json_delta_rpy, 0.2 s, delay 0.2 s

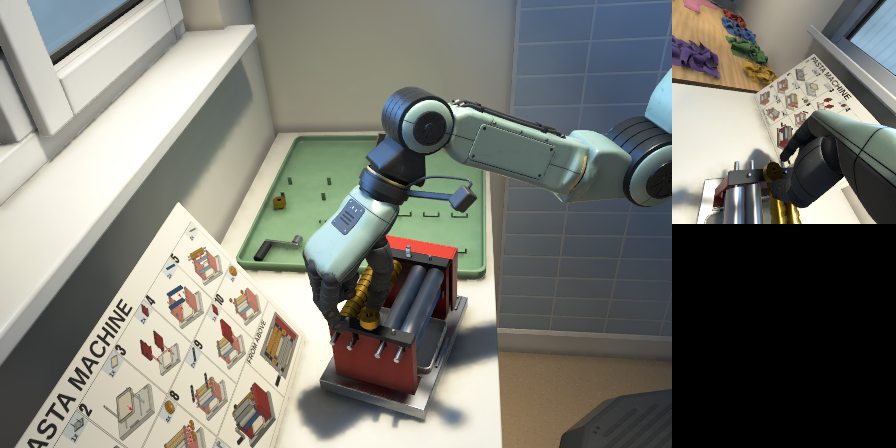R 278 620 157, 0 0 -100, 6 100 0, 18, tips 16 29 149, 20 80 150, 8 52 89, -14 48 80. Base. Camera -212 913 720, 70 -40 -59, -56 -82 -11

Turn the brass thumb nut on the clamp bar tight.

{"arm": {"position": {"x": -9.0, "y": 6.1, "z": 0.8}, "grip": 0.14, "thumb": {"thumb_x": 2.0, "thumb_y": 1.0, "thumb_z": 0.3}}}
